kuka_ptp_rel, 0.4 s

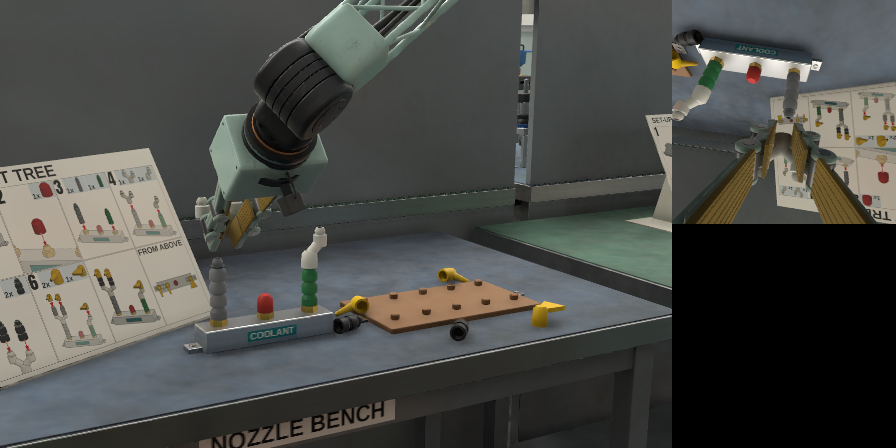R joints -79 68 62 -61 60 117, 473 987 979, 77 -2 -64, 1 100 -2, 24. Torso joints 235. Base. Camera -731 1467 1263, 86 -47 -21, -48 -88 1

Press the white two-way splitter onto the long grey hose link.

PTP_REL {A1 -0.41, A2 1.59, A3 -1.23, A4 -1.46, A5 0.72, A6 1.52}
GRIP(0.0)
